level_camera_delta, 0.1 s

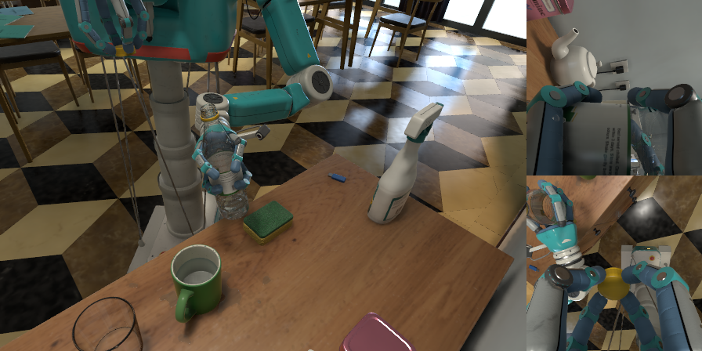R -211 183 526, 17 98 -11, -63 19 75, 24, tips 0 -20 122, 19 0 122, 0 18 122, -19 0 122. L -41 345 400, 22 0 -97, 56 -82 12, 33, tips 0 26 120, 24 0 119, 0 -21 119, -19 0 118. Camera 544, 4 64 77, 100 -6 0

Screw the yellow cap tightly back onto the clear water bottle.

R500500500500500500485t500524486i460507463m500462470r539509467 L454499524494500505485t500486496i484500495m500520491r516500494
